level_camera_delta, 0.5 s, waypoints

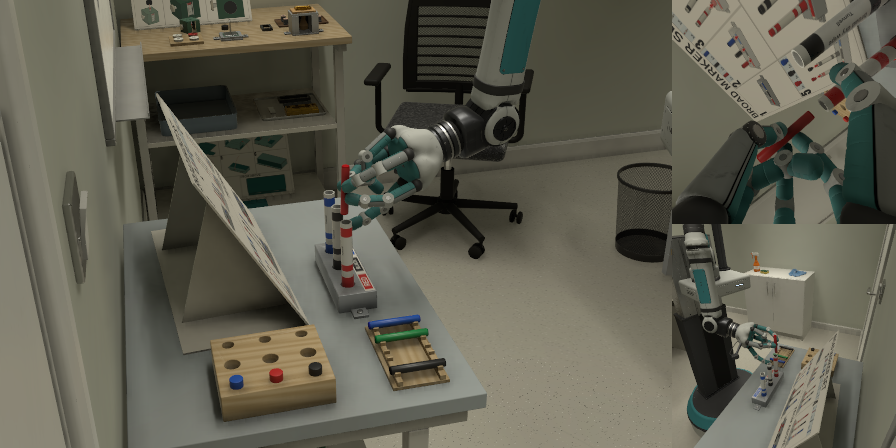R 4 518 1177, -89 27 -38, 39 0 -92, 14, tips 0 -8 147, 78 -25 148, 10 15 148, -10 16 148, 21 6 99. Base. Camera 714, -1 44 90, 100 3 0

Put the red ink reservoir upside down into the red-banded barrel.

R500517503495502497486t500504498i500500500m499496498r500497499l500500500 B500500500
